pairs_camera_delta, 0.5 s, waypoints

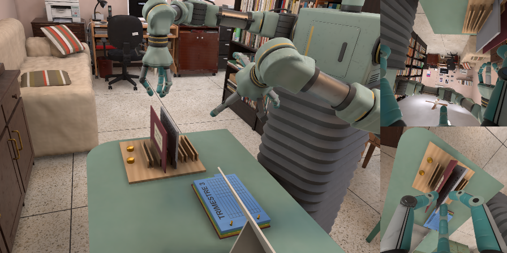R -108 -116 919, -7 88 46, 94 -10 33, 25, tips 0 -21 147, 18 10 147, -18 10 147. L 143 -97 779, -13 12 98, -77 61 -18, 142, tips 0 104 131, 90 -52 133, -89 -52 133. Base. Camera 567, 7 -89 -46

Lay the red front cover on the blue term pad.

R: position x=+0 y=+0 z=+1 grip=-1 thumb thumb_x=+0 thumb_y=+0 thumb_z=+0 index index_x=+0 index_y=+0 index_z=+0 middle middle_x=-2 middle_y=+1 middle_z=+0 | L: position x=+1 y=-23 z=+2 rotation rx=+3.9 ry=+3.3 rz=+5.3 thumb thumb_x=+0 thumb_y=+0 thumb_z=+0 index index_x=+1 index_y=-1 index_z=+0 middle middle_x=+0 middle_y=+0 middle_z=+0 | base forward=+0 left=+0 turn_left=+0.0
